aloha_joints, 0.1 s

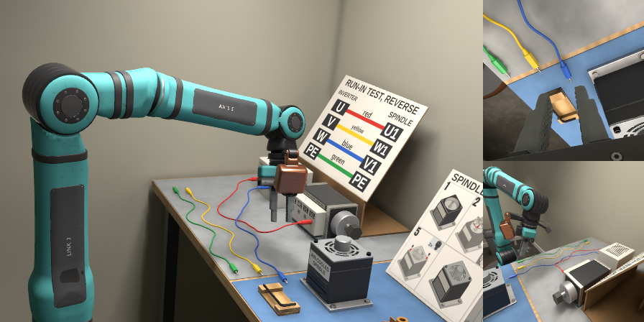R joints -7 -7 111 -18 84 117, 555 -14 933, -10 -33 -94, 96 -29 0, 25. Camera -230 -1234 1538, 45 83 -31, 89 -45 8
[-0.114, -0.118, 1.937, -0.321, 1.471, 2.036, 0.23]

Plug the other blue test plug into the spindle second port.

[-0.051, -0.133, 1.989, -0.332, 1.416, 1.990, 0.23]
